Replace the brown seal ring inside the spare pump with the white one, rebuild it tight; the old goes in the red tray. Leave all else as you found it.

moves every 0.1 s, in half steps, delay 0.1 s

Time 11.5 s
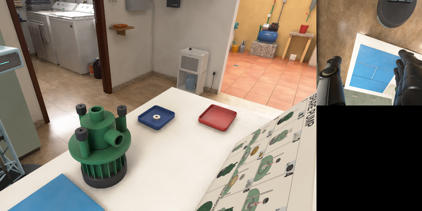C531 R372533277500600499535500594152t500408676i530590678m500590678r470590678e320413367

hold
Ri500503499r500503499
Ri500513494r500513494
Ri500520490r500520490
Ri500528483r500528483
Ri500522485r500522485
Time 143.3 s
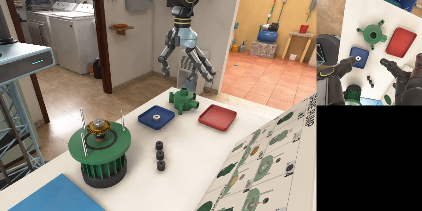C531 R522568430503600499591497458068t500450676i530625657m500541678r470620661e426440397

R427466400499590502500t500512500m500494500
R427470400499590502500t500512500m500494500
R427474400499592502500t500512500e435456496
R428476398499592502500t500503499i500499501m500493498
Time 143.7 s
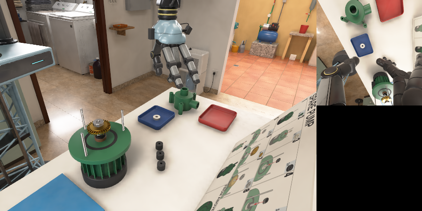C531 R507560409501600499545498411046t500461676i530625657m500530678r470620661e410428397

R428480398499592502500t500511497i500495505m500481494r500501499
R427482400500592500500t500503500i500501500m500499500r500504496
R427486400500592500500t500503500i500501499m500499501
R426488397499592502500t500500501m500510503r500503497
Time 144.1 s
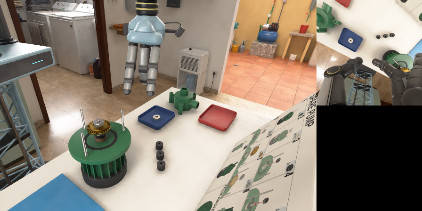C531 R492556388501600499479499402024t500470675i530623659m500517675r470619662e398420397

R426494397501592503500
R427498400499592502500i500503497
R432504404499588502500m500502500r500507494e475492488
R437510413499580502500
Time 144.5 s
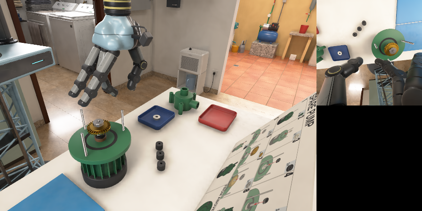C531 R477554367500600500422500437033t500470676i530622660m500527678r470618663e389416397

R451518431500562500500r500508493
R465522453498542499500r500503497
R481520475497524501500
R494514489
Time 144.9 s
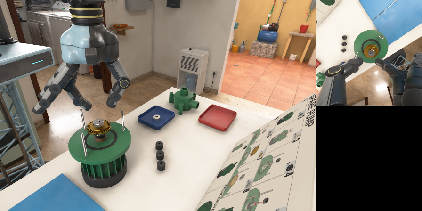C531 R466558352500600500402500479034t500470676i530622659m500527678r470625657e387416394

R499508497499502502500
hold
hold
hold
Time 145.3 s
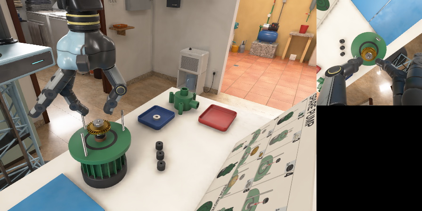C531 R465560351499600500401499484034t500470676i530622659m500527678r470625657e388416394

R500510500
R500520500
R500530500
R500532500
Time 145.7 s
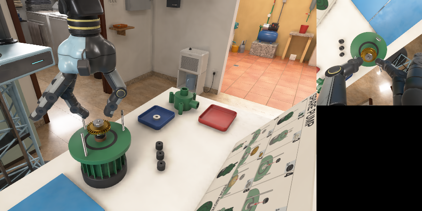C531 R465563351499600500401499484034t500470676i530622659m500527678r470625657e390417393

R499528502
R499522502
R500512500
hold
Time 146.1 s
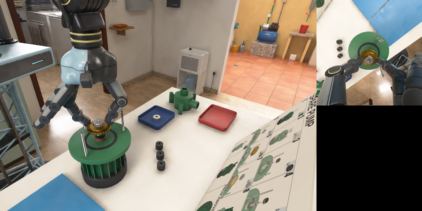C531 R465568351499600500401499484034t500470676i530622659m500527678r470625657e393419392

hold
Rt500501500i500503497m500499500
Rt500504500m500496500
hold
Rt500504500i500503497m500496500
Rt500504500m500496500
Rt500504500m500496500
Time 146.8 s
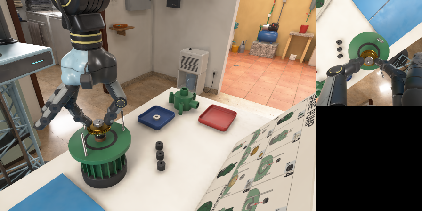C531 R465568351499600500401499484026t500474676i530621660m500523678r470625657e393419392

Rt500499500m500499500
Rt500505499i500503498m500493498r500498502
Rt500510497i500499501m500486495r500493506
Rt500514495i500494505m500480492
R498500499500492500500i500492506r500492506
R498500499500460500500t500515495i500491507r500492506
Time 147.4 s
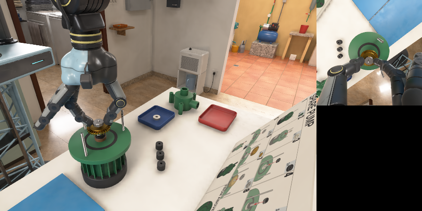C531 R465568351499600500401499484023t500475676i530620661m500521678r470620661e393419392

R500500500500426500500i500493505m500481493r500492506
R500500500500408500500i500492505r500492505
R500500500500404500500i500493504r500492505e486502469
R501500498500404500500i500494504r500492505
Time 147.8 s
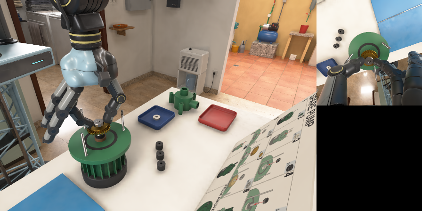C531 R465568351500600499418500443022t500475676i530610669m500521677r470611668e391419389

R501500498500404500500i500493504r500492505
R501500498499404502500r500492505
R501500498499404502500i500497502r500494503
R500500500500406500500i500497501e483504470
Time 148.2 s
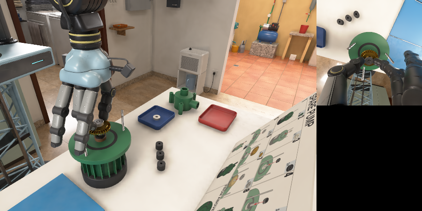C531 R465568350500600499474499403022t500475676i530602674m500521677r470601674e388419383

R500498500500406500500
R502498501500404500500i500499500r500498501
R502500501500404500500i500497501r500497501
R502500501502406501500
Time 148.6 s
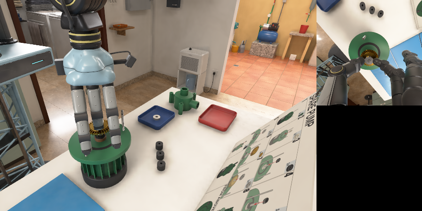C531 R465568350500600499542499409022t500475676i530599675m500521677r470597675e385420377

R502500501500406500500e482510463
R502500501501404498500i500497501
R502498501501402498500
R502500501500400500500
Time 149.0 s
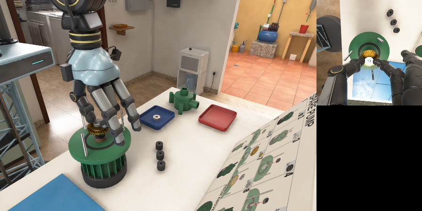C531 R465568350501600500590499457022t500476676i530596676m500520677r470594676e381422370

R501500503500400500500
R501500503501400498500e479516455
R501500503503400499500
R501500503503400499500
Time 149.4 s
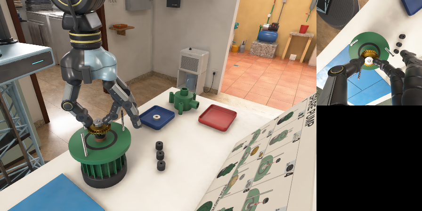C531 R465568350500600500596500528021t500475676i530594676m500520677r470594676e377424362

R501500503500400500500
R499500502501400498500e477524450
R499500502503402499500
R497500501503402499500
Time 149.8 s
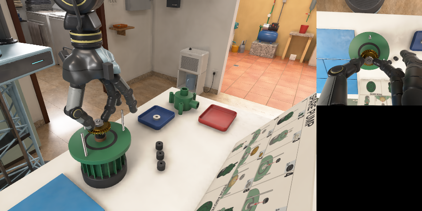C531 R466568351500600500553500585021t500475676i530594676m500519677r470594676e373428352

R499500502500400500500e478534448
R497500501500400500500
R498500499502400501500
R498500499502416501500
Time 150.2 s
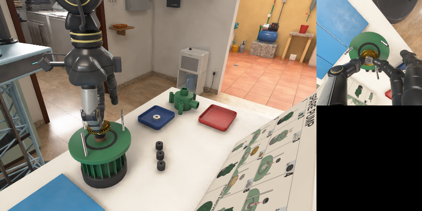C531 R465568351500600500483500599021t500475676i530594676m500519677r470594676e369435342

R498500499502452501500
hold
hold
hold
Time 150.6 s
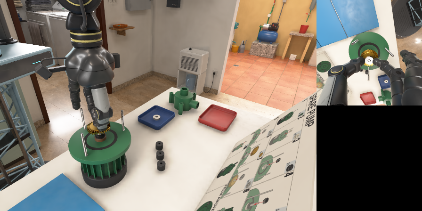C531 R465568351499600500446499584021t500475676i530594676m500520677r470594676e367440336

R498502499500502500500t500512496m500484494
Rt500505499m500493498
Rt500499500m500500501
R498500499502510501500m500501500
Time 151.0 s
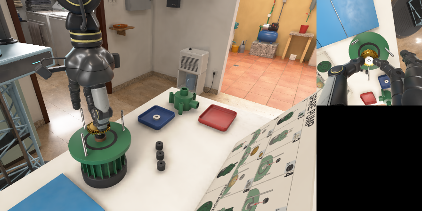C531 R465568351500600500447500585022t500475676i530594676m500520678r470594676e367439336

R500496500500542500500t500499500e503486517
R500492500500578500500t500498500m500501499
R501494503500596500500t500497500m500502499
R502496501500600500500t500496500m500504500
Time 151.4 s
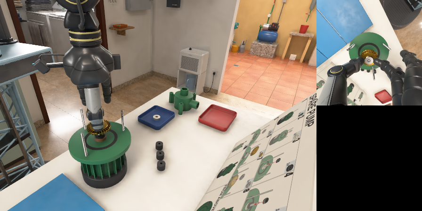C531 R465567351500600501482499598025t500474676i530594676m500522678r470594676e368436340

R500500500500600500500i500511494r500511494
R500500500500600500500i500520489m500503501r500519489e519472549
R500500500500600500500i500520489r500520488
R501498498500600500500i500515490r500518488
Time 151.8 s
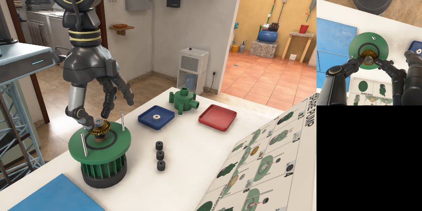C531 R465567351500600501552499585032t500470676i530608669m500526678r470607670e372429351

R500498500500600500500i500512491m500501500r500513491
R500498500500600500500i500509493r500509493e520480542
R500500500499600502500i500506495
R501500498499600502500i500503498
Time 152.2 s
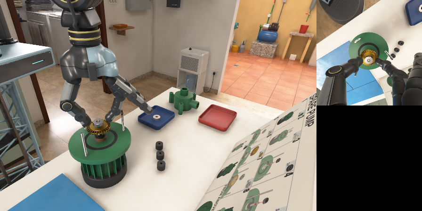C531 R465567351501600501596499528033t500470676i530623658m500527678r470623658e376424361

R500500500498598499500r500501499
R497498501498596499500i500502498e513490535
R498498499500594500500
R500500500500594500500
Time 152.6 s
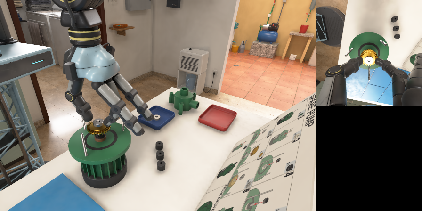C531 R465567351501600500591499458033t500470676i530624657m500527678r470624657e380421370

R500500500500594500500
R499500502500596500500
R498500499498596499500
R500500500497594501500
